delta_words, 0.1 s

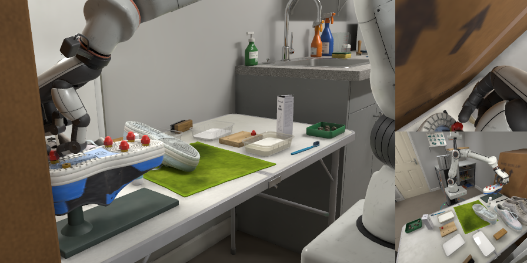R -270 211 683, -2 100 2, -95 -2 30, 5, tips 24 46 154, 26 84 157, 10 62 95, -14 59 85, -31 58 77. Base. Camera 1072, -1 24 97, 100 3 0

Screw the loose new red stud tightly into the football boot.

R left 2 up 3 ccw 11 tipleft 1 open 4t500498500i499504500m499500507r500497505l501498504 B500500500
